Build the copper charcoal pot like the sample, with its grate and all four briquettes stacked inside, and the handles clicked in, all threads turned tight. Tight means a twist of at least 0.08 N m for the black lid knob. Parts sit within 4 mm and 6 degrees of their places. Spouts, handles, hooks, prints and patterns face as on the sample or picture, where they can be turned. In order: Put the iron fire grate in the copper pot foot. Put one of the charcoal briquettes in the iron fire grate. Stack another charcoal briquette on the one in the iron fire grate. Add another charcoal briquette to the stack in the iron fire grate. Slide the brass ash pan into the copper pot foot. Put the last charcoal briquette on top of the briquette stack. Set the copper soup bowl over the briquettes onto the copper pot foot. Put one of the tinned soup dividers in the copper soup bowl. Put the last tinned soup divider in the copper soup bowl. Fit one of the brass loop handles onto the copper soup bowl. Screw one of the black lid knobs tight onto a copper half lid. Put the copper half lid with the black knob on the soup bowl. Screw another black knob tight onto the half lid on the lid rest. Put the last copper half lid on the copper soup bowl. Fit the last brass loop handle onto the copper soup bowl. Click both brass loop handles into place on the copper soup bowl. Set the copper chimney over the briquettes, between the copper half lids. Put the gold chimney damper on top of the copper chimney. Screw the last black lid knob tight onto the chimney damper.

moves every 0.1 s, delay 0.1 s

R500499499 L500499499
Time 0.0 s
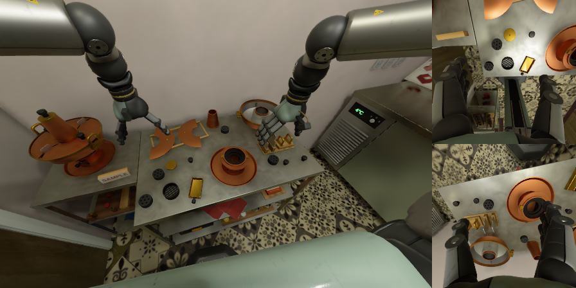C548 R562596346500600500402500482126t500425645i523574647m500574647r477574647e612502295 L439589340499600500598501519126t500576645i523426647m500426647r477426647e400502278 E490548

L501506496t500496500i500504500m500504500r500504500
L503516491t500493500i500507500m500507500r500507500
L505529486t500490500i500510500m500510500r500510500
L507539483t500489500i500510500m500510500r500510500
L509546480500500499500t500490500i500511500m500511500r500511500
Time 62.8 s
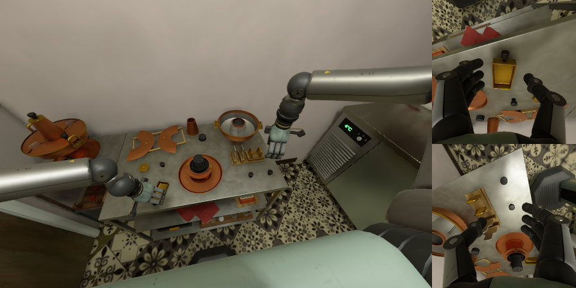C548 R566630358499600500491500400064t500459645i523540647m500540646r477539646e616529310 L429665315504597522401500517073t500546645i523456647m500455647r477455647e370558267 E490548

hold
hold
hold
hold
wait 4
L500507499
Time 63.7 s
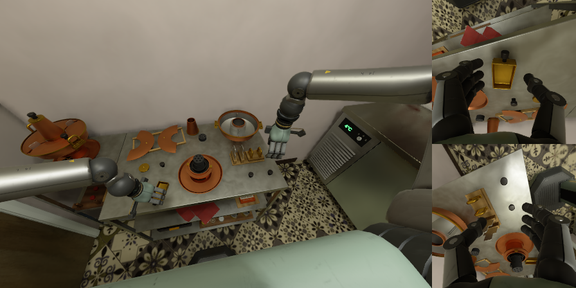C548 R566629358499600500491500400064t500459645i523540647m500540646r477539646e616529310 L429665315504597522401500517073t500546645i523456647m500455647r477455647e370558266 E490548

L500514499
L500517500
L500517500
L500515499
L500511499
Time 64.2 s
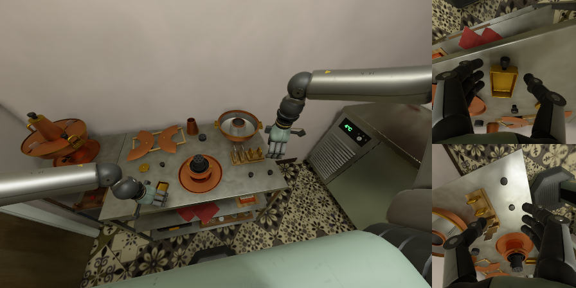C548 R566629358499600500491500400064t500459645i523540647m500540646r477539646e616529310 L429674315504597522401500517073t500546645i523456647m500455647r477455647e371563268 E490548

hold
L500501499
Le501497503
hold
hold
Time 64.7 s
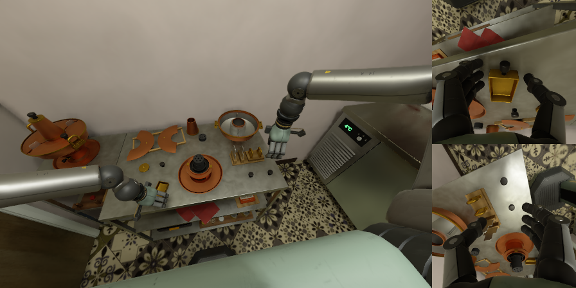C548 R566629358499600500491500400064t500459645i523540647m500540646r477539646e616529310 L429676316504597522401500517073t500546645i523456647m500455647r477455647e372563269 E490548

Lt500499500i500502500m500501500r500502500
Lt500495500i500505500m500505500r500505500
Lt500492500i500509500m500508500r500509500
Lt500489500i500511500m500511500r500511500
Lt500488500i500512500m500512500r500512500
Lt500488500i500512500m500512500r500512500
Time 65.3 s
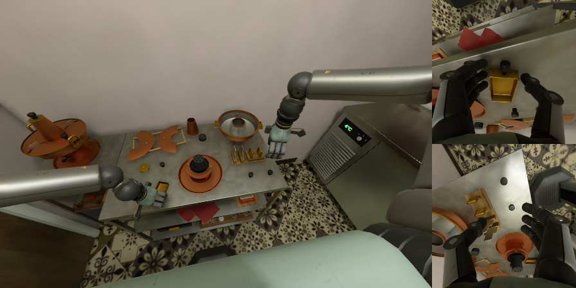C548 R566629358499600500491500400064t500459645i523540647m500540646r477539646e616529310 L429676315504597522401500517054t500537645i523466647m500465647r477466647e372563269 E490548

Lt500499500i500511500m500508500r500499500
Lt500492498i500501499m500503499r500503499
Lt500483496i500502499m500507498r500508498
Lt500476493i500504498m500510497r500512497
Lm500512497
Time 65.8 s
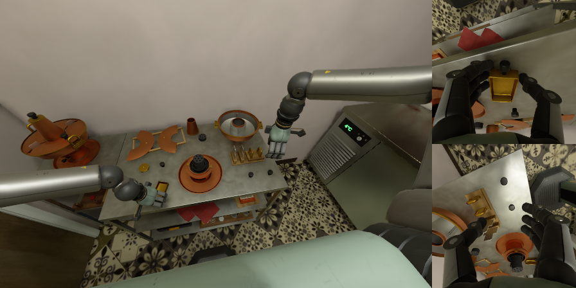C548 R566629358499600500491500400064t500459645i523540647m500540646r477539646e616529310 L429676315504597522401500517051t500535645i523474646m500466647r477466647e372563269 E490548

Lt500478494i500506498m500516497r500515497
Li500504499m500518497r500517497
hold
hold
L500491499
L500483499
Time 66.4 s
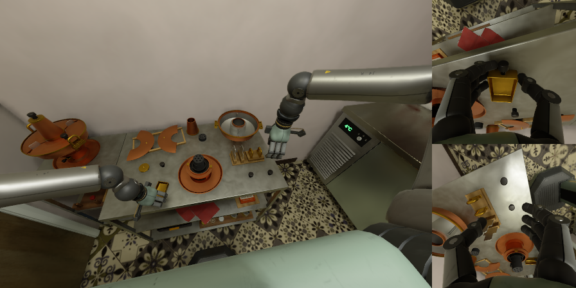C548 R566629358499600500491500400064t500459645i523540647m500540646r477539646e616529310 L429675315504597522401500517050t500532644i523481644m500465647r477465647e372562268 E490548

L500479500
L501479499
L501480500
L500486499
L500492499
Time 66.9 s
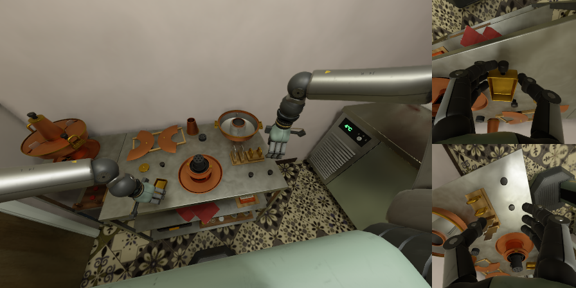C548 R566629358499600500491500400064t500459645i523540647m500540646r477539646e616529310 L429666315504597522401500517050t500532644i523481644m500465647r477465647e370558267 E490548

hold
hold
hold
hold
L500499499501500500500 B500500501
B500496507
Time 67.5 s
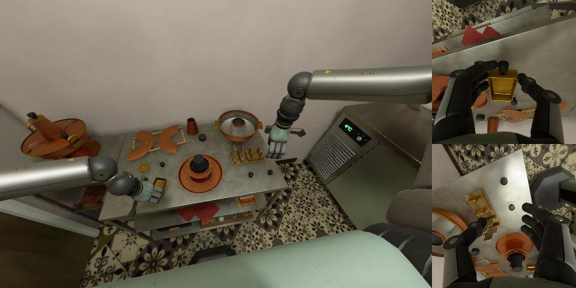C548 R566629358499600500491500400064t500459645i523540647m500540646r477539646e616529310 L429664315504597522401500517050t500532644i523481644m500465647r477465647e370557267 E490548

B500488519
B501480533
B501472545
B502466555
B502460565
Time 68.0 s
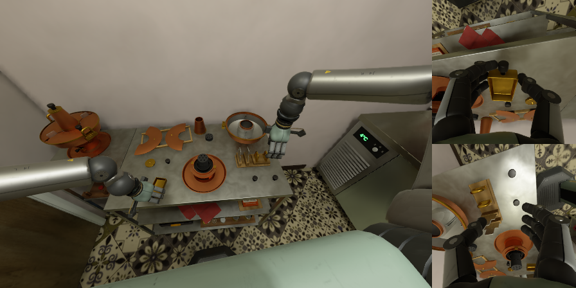C548 R567629358500600500491500400064t500459645i523540647m500540646r477539646e616529310 L429664316504597523401500517050t500532644i523481644m500465647r477465647e370557267 E490548

B503458571
B503455575
B503455575
B503456574
B503459569
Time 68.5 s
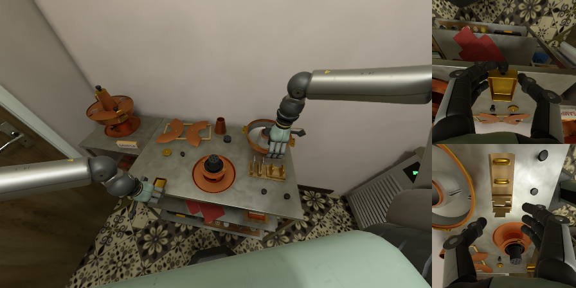C548 R566629358499600500491500400064t500459645i523540647m500540646r477539646e616529306 L429664316504597523401500517050t500532644i523481644m500465647r477465647e369557270 E490548

B502462563
B502468553
R499499498 B501475542
B501483529
B500491515
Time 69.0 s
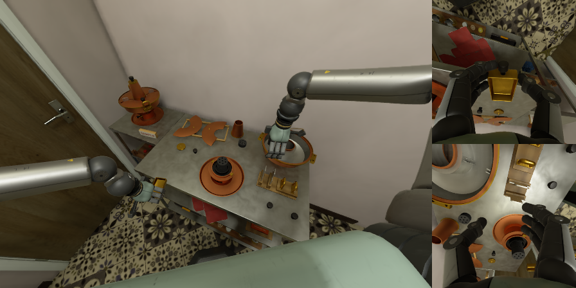C548 R566630357499600499491499400064t500459645i523540647m500540646r477539646e615529308 L429664315503597523401500517050t500532644i523481644m500465647r477465647e369557267 E490548

hold
hold
hold
hold
hold
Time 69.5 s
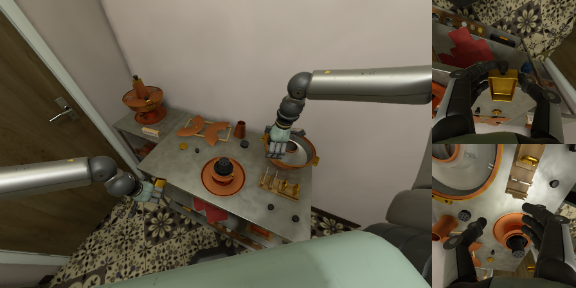C548 R566629357500600500491500400064t500459645i523540647m500540646r477539646e616529310 L429664315504597523401500517050t500532644i523481644m500465647r477465647e370557266 E490548

L504488499500501500500
L509478499500504500500
L527481500501513500500
L545492500500522500500
L554497500500526500500e526501537
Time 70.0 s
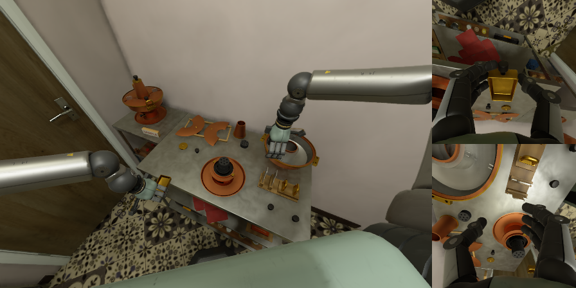C548 R566629358500600500491500400064t500459645i523540647m500540646r477539646e616529310 L440658316508597522406500534050t500532644i523481644m500465647r477465647e374555273 E490548

L556498501500527499500e530499537
Re498501502 L555498500500527499500t500480495m500518496r500517496e533500536
L553498500500526499500e535500533
L547498500500523499500
L539499500500519499500
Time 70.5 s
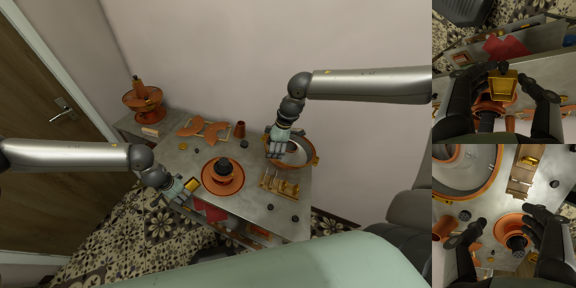C548 R566630357499600500491500400064t500459645i523540647m500540646r477539646e616530309 L466658316517597515430501571050t500533645i523481644m500465647r477466647e387555288 E490548

L524505499500512500500
L511509499501506500500
L503507499
hold
L499499499500500499500
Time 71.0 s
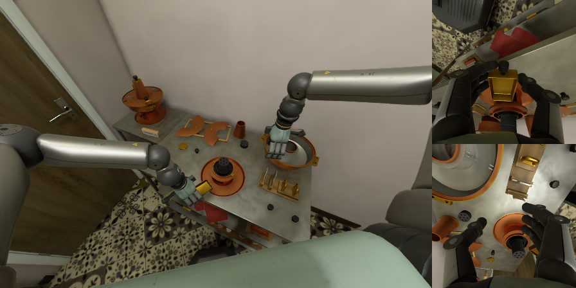C548 R566630357499600500491500400064t500459645i523540647m500540646r477539646e616529309 L476661317519597513442500582050t500533645i523481644m500465647r477466647e397558295 E490548

hold
hold
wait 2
L498499498
hold
L498499499
